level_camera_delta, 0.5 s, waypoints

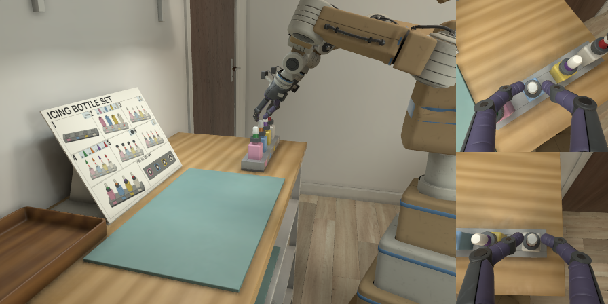R 166 267 1405, -54 82 17, 29 0 96, 24, tips 0 -20 146, 0 20 147. L 116 268 1234, -38 83 40, 72 -1 70, 24, tips 0 22 146, 0 -19 147. Base. Camera 425, 0 30 95, 100 0 0

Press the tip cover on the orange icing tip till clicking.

R501496500500500500500t500501500i500498500 L501496500500500501501t500498500i500500500
